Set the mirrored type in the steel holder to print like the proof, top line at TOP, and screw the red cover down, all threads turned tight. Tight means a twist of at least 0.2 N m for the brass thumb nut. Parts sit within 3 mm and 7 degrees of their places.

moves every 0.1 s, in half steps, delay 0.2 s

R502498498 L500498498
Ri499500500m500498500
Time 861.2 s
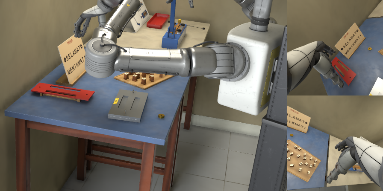C524 R551623813500600500417500555104t509490633i525612635m507613635r489613631e644623817 L460642706500600500583500445104t509510633i525388635m506387635r489387631e476629610

Ri497500500m499479498r500489501
R501498496i494500500m498453484r499455493
Ri493500499m500443458r499437468
Rm501460454r500448443
Rm502484469r500477451
Rm501496488r501496478
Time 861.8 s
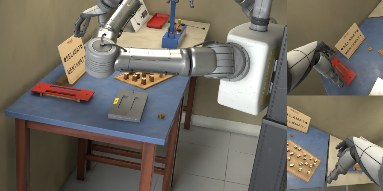C524 R551624813500600500417500555077t509490633i518612634m505555605r488554610e644623817 L460642706500600500583500445104t509510633i525388635m506387635r489387631e476629610

Rm500499493r502500493
Rm500500495r501501497
hold
hold
hold
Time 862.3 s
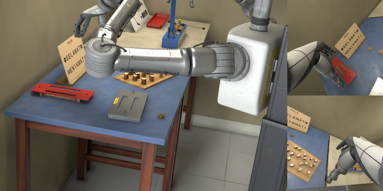C524 R551624813500600500417500555074t509490633i517612634m507547581r489544572e644623817 L460642706500600500583500445104t509510633i525388635m506387635r489387631e476629610

R502492498 L503494496
R502480498e496484501 L503480496e500484502
R500462498e496466501 L502462498e500466502
R501448496e496454501 L502448498e499452504
R503444496e492450500 L503444496e499450504
R502442498e492452500 L500442498e499450504
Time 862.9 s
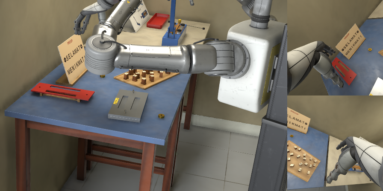C524 R551618814500600500417500555074t509490633i517612634m507547580r489544572e644617817 L460636706500600500583500445104t509510633i525388635m506387635r489387631e476622610

R500454498e494460501 L500454498e499460504
R500462498e496464501 L500462498e500464502
R500470498e500466500 L500470498e498466500
R503482496e500482500 Le500482502
R503496496
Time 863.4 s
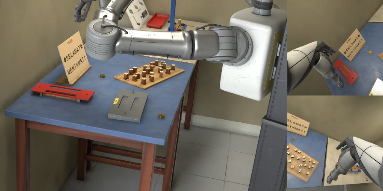C524 R551606814500600500417500555074t509490633i517612634m507547580r489544572e644605817 L460624706500600500583500445104t509510633i525388635m506387635r489387631e476610610

hold
hold
hold
hold
hold
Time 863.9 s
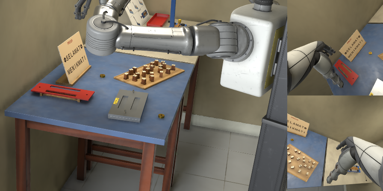C524 R551605814500600500417500555074t509490633i517612634m507547580r489544572e644605817 L460623706500600500583500445104t509510633i525388635m506387635r489387631e476610610

hold
hold
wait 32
R509512498500488500500t501504501i500492502 L505498485
R516530499500474500500t501507501i499489502 L508498471
R526550501500458500500t502510500i500487501 L511498455
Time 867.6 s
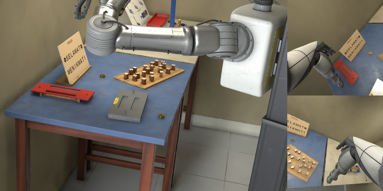C524 R552606813500600500415500553072t509491633i517610634m507547580r489544572e645605817 L460623705500600500583500445104t509510633i525388635m506387635r489387631e476610609

R534564503500446500500t502510500i500489500 L513498444
R540578504500436502500t502510500i500490500 L516496432
R542586504500430502500t502510500i500490500e556562485 L517498426
R544590507500426500500t502510500i500490500 L515498424
R544592507500424498500t502510500i500490500 L515500424
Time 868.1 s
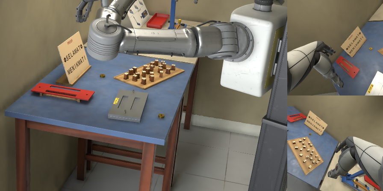C524 R560624815500600500400500505046t511507634i516591636m507547580r489544572e662616814 L463623690500600500583500445104t509510633i525388635m506387635r489387631e480609594

R542592504500426498500t502510500i500489500 L515500425
R542590504500426500500t502509500i500489500 L515498424
R544592505500424498500t501508500i500494499 L515498424
R544590505500426498500t501507500i500494499 L517498424
R542590504500426498500t501508500 L515498424
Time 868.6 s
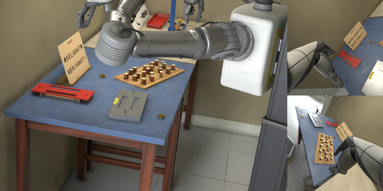C524 R571649817499600500419499441023t514522634i517575636m507547580r489544572e667632811 L467623671500600500583500445104t509510633i525388635m506387635r489387631e490604572

R542588504500426498500t500501500i500495500r500500499e473528501 L515498424
R538582504502430498500t501512497i502484496m500500497r500500497e483500505 L515498427
R536574505503438496500t500501500i499500500m500501500r500499500e488478510 L515500436
R536570505503440496500i499502500m500500501r500500501e485470511 L516500442e635338466
R536570505500440498500t500509498i501494498m500500499r500500499e483470513 L516498442e640338492
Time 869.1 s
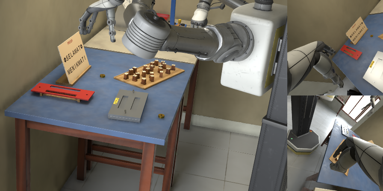C524 R582671818499600500470499405006t516533633i518563633m507547579r489544570e664636811 L471623652500600500583500445104t509510633i525388635m506387635r489387631e514584551

R533564507500444500500t500499501i500503501m500499500r500500501e484470511 L513494444
R526552503500456500500t500501500i500503501r500500501e484480509 L509496453
R514532501502472500500t499495501i498508502e489486506 L503498466e550462506
R507516497502484500500i499503501e491490504 L502500478e529470510
R504504499e495490503 Le511484506
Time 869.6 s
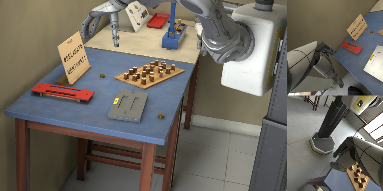C524 R589687819500600499512499401010t516532634i517569635m507547580r489543572e661630813 L474623640500600500583500445104t509510633i525388635m506387635r489387631e541557551

L503498496
hold
hold
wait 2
R503498496 L503498496e501494504
Le507486507
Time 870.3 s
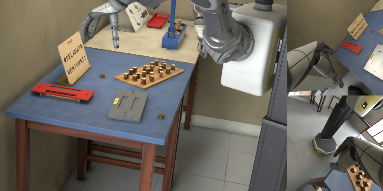C524 R589687820500600500515500401012t515531634i516570635m507547580r489544572e661628813 L474623639500600500583500445104t509510633i525388635m506387635r489387631e543554552

L503498496
hold
hold
hold
B500501508
B499503522
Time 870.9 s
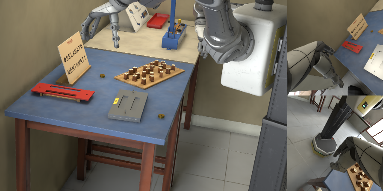C524 R589687819500600500515500401012t515531634i516570635m507547580r489544572e661628813 L474623639500600500583500445104t509510633i525388635m506387635r489387631e545552553

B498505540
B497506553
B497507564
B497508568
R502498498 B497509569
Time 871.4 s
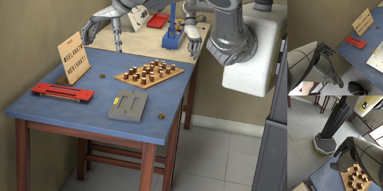C524 R569687812500600500527500404012t515531634i516570635m507547580r489544572e637628815 L478623618500600500590500456104t509510633i525388635m506387635r489387631e561552540

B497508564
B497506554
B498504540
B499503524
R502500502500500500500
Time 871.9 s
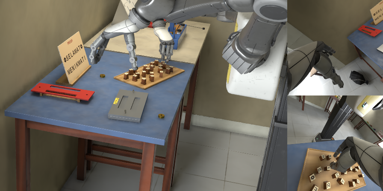C524 R536687791500600500548500412012t515531634i516570635m507547580r489544572e604628810 L490623582500600500597500477104t509510633i525388635m506387635r489387631e588552526

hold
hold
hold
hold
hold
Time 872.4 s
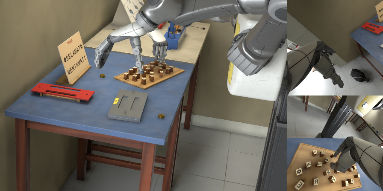C524 R532687789500600500551500414012t515531634i516570635m507547580r489544572e601628810 L492623579500600500598500480104t509510633i525388635m506387635r489387631e589552525

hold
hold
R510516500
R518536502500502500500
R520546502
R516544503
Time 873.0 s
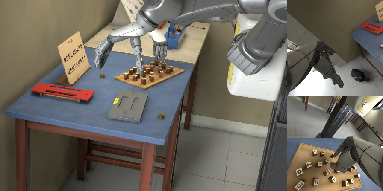C524 R533690789500600500551500414012t515530634i516570635m507547580r489544572e603629810 L492623579500600500598500479104t509510633i525388635m506387635r489387631e589552525

R508530500
R502514498
hold
hold
hold
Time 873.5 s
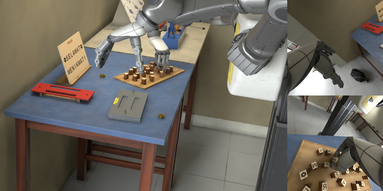C524 R536698790500600500550500413012t515530634i516570635m507547580r489544572e604632809 L492623579500600500598500479104t509510633i525388635m506387635r489387631e589552525

R502498500t500502501i500496500
Rt500504501i500495500
Rt501504500i501495500
Rt501506500i501495500
Rt501505499i501495499
Rt501511497i501489496m500500498r500500497
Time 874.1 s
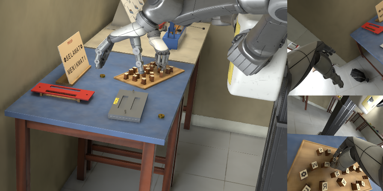C524 R536698790500600500550500413006t516534634i517566636m507547580r489544572e604632809 L492623579500600500598500479104t509510633i525388635m506387635r489387631e589552525

Rt502517494i503483493m500500496
Rt501516494i502485494r500500497
R500490500t502518494i503484494m500500497r500500497
R500474500t502518494i503483494m500500497r500500497
R502460498t502519494m500500497r500500497
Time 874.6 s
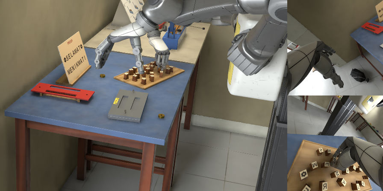C524 R536698790500600500550500413003t516536634i517563635m507547576r489544568e604632809 L492623579500600500598500479104t509510633i525388635m506387635r489387631e589552525

R502452498t502518494m500500497r500501497
R496456487500496500500t502518494i502482493m500500497r500501497
R488472469500490502500t502518494m500500497r500501497
R477486442500484502500t502518494m500500497r500501497
R464488415502476502500t502518494i501482493m500501497
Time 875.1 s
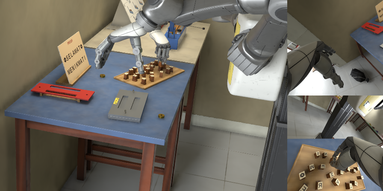C524 R535688788500600500552500414003t516536634i519564635m507547571r489545563e603628810 L492623579500600500598500480104t509510633i525388635m506387635r489387631e589552525

R454486393501468504500t502517494r500501499e422516482
R451486380501464506500t502517494m500501499r500501499e409508478
R448488373501462506500t502517494e396504469
R447492369501462506500t502518494e386504459
R444494370503462507500t502518494e380496449
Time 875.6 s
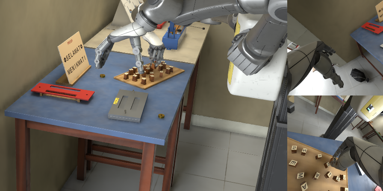C524 R524685763496600501572503431004t516536634i517564635m507548568r489546560e582632805 L492623579500600500598500480104t509510633i525388635m506387635r489387631e589552525

R446498371503462507500t502518494e380502437
R446500371503462507500t502518494e380494427
R446504371503462507500t502518494e379482414
R449506378503464505500t502518494e390476410
R453508387503466505500t502518494e405492405
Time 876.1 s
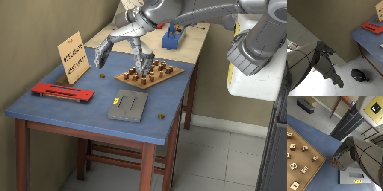C524 R509685729491600502591509460004t516536634i517564635m507548568r489546560e551630787 L492623579500600500598500480104t509510633i525388635m506387635r489387631e590552525

R462508405503472507500t502518494e426500414
R471508429501480504500t502518494e446488434
R482506456501486504500t502518494e464480456
R492502480t501518494
R497500493t501518494
